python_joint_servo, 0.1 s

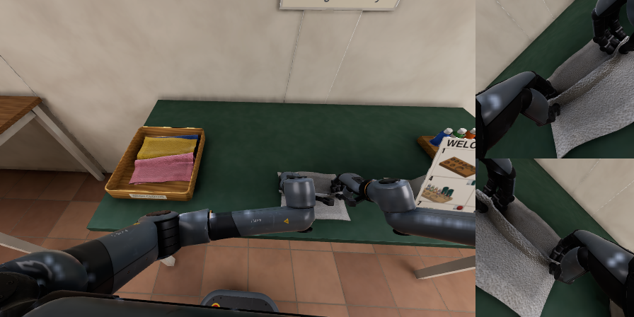R joints 56 91 -106 113 -3 -20 102, 493 -336 17, 1 0 -100, 99 14 1, 7, tips 18 43 119, 25 64 123, 6 67 123, -14 67 121. L joints 37 3 -71 84 -1 -82 79, 484 -159 17, 0 -1 -100, -100 7 0, 5, tips 18 -44 118, 25 -63 123, 6 -67 123, -14 -67 121. Torso joints 699. Base. Head 4 50. Camera 127 6 629, 64 5 -77, 7 -100 0
right.servo_j([0.976, 1.591, -1.859, 1.969, -0.060, -0.347, 1.783])
right.gripper.move(0.007)
right.move_thumb(0.018, 0.043, 0.119)
right.move_index(0.025, 0.064, 0.123)
right.move_middle(0.006, 0.067, 0.123)
right.move_ring(-0.014, 0.067, 0.121)
left.servo_j([0.654, 0.055, -1.245, 1.473, -0.009, -1.425, 1.370])
left.gripper.move(0.005)
left.move_thumb(0.018, -0.044, 0.118)
left.move_index(0.025, -0.063, 0.123)
left.move_middle(0.006, -0.067, 0.123)
left.move_ring(-0.014, -0.067, 0.121)
torso.move(0.699)
base.move(0.000, 0.000, 0.000)
head.move(0.072, 0.873)

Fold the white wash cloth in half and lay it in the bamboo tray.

right.servo_j([0.976, 1.589, -1.861, 1.966, -0.057, -0.346, 1.782])
right.gripper.move(0.011)
right.move_thumb(0.017, 0.036, 0.121)
right.move_index(0.025, 0.063, 0.123)
right.move_middle(0.006, 0.066, 0.123)
right.move_ring(-0.014, 0.066, 0.121)
left.servo_j([0.653, 0.054, -1.245, 1.470, -0.006, -1.425, 1.370])
left.gripper.move(0.011)
left.move_thumb(0.017, -0.036, 0.122)
left.move_index(0.025, -0.063, 0.124)
left.move_middle(0.006, -0.066, 0.124)
left.move_ring(-0.014, -0.066, 0.121)
head.move(0.073, 0.873)
